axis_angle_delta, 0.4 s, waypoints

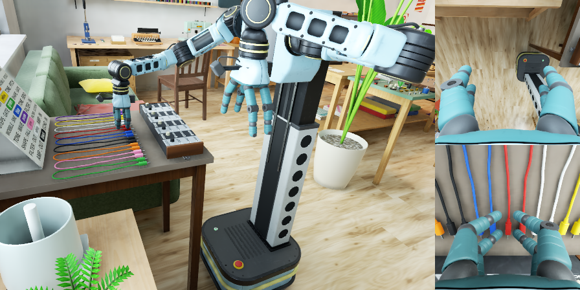R 548 -267 32, 3 0 -100, 0 -100 0, 17, tips 19 -17 131, 19 17 131, -19 17 131, -19 -17 131. L 368 362 291, 0 0 -100, 0 -100 0, 112, tips 19 66 131, 19 -66 131, -19 -66 131, -19 66 131. Base. Camera 699 867 525, -42 -79 -46, -90 43 8

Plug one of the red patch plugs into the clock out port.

right position: -0.1 -0.1 -0.7; rotation: 0.28 0.13 -0.95 1.6; gripper: 0.0; thumb: 0.0 1.2 -0.4; index: 0.0 -1.7 -0.6; middle: 0.0 -1.8 -0.7; ring: 0.0 1.8 -0.6
left position: 0.0 0.0 0.0
base: 0.0 0.0 0.0
